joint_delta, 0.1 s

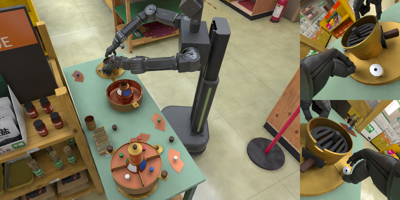R joints 92 36 -123 74 83 -26 27, 650 -203 43, 0 -1 -100, 93 37 -1, 33, tips 12 17 105, 20 62 105, 5 62 105, -8 34 56, -18 33 50. L joints 87 9 -118 65 71 -32 46, 637 -19 31, 0 0 -100, -88 48 0, 0, tips 13 -35 104, 20 -42 105, 5 -41 105, -8 -34 50, -18 -34 46. Torso joints 664. Base. Camera 246 1269 1170, 4 -68 -74, -100 -7 1

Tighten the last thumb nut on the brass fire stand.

R483496502488494516495501t500500500i500500500m500500500r500500500l501500501 L488496498489493507501500t500496499i499502499m500502499r500500500l500500500
